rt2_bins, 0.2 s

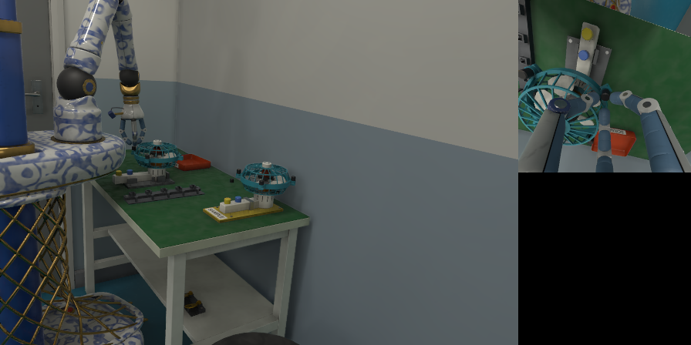R 354 94 151, 4 -7 -100, 55 83 -4, 20, tips 0 -17 146, 16 9 146, -16 9 147. Base. Camera -678 -1179 509, 81 53 -27, 57 -82 9

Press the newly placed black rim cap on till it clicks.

0 128 128 127 124 126 128 235 128 129 128 127 127 128 129 127 128 128 128 128
